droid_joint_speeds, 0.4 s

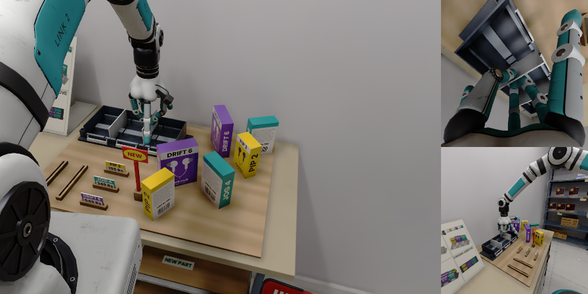R joints 0 60 72 1 48 -80, 710 7 90, -1 1 -100, 18 98 1, 2, tips 0 -8 146, 102 -33 138, 6 7 148, -6 7 148, -93 -30 143. Torso joints 837. Base. Camera -67 -183 637, 78 -3 -63, 3 -100 9

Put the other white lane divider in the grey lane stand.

[0.02, 0.05, -0.06, 0.04, 0.03, -0.05, 1.00, 0.000, 0.000, 0.000, 0.000, 0.000, 0.000, 0.000, 0.000, 0.000, 0.000, 0.000, 0.000, 0.000, 0.000, 0.000, 0.000, 0.000, 0.000, 0.000]
